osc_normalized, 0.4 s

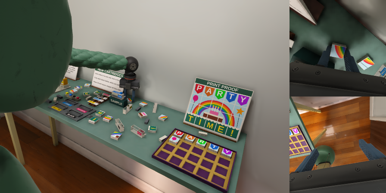R 697 -508 293, 0 0 -100, 0 -100 0, 110. L 882 363 19, 0 0 -100, 38 -93 0, 35. Base. Camera 56 -213 511, 79 45 -42, 52 -85 7

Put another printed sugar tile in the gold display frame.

[0.000, 0.000, 0.000, 0.000, 0.000, 0.000, -1.00, -0.015, -0.075, 0.224, 0.000, 0.000, 0.000, 0.45, 0.000, 0.000, 0.000]
